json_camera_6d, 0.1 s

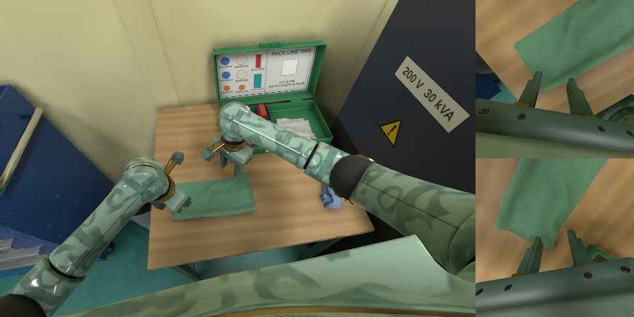R -24 31 690, -9 60 79, -79 -53 31, 41. L -167 117 636, 12 35 93, 79 53 -31, 41. Base. Head -11 56. Camera 687, 0 -56 -83
{"right": {"position": [-0.024, 0.031, 0.690], "rotation": [-0.608, 0.599, -0.521, -0.789, -0.528, 0.315], "gripper": 0.041}, "left": {"position": [-0.167, 0.117, 0.636], "rotation": [0.601, -0.769, 0.216, 0.790, 0.532, -0.305], "gripper": 0.041}, "base": [0.000, 0.000, 0.000], "head": [-0.199, 0.980]}

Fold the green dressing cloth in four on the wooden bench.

{"right": {"position": [-0.035, 0.037, 0.694], "rotation": [-0.501, 0.666, -0.552, -0.863, -0.436, 0.256], "gripper": 0.041}, "left": {"position": [-0.151, 0.125, 0.640], "rotation": [0.495, -0.836, 0.238, 0.863, 0.443, -0.243], "gripper": 0.041}, "base": [0.000, 0.000, 0.000], "head": [-0.198, 0.980]}
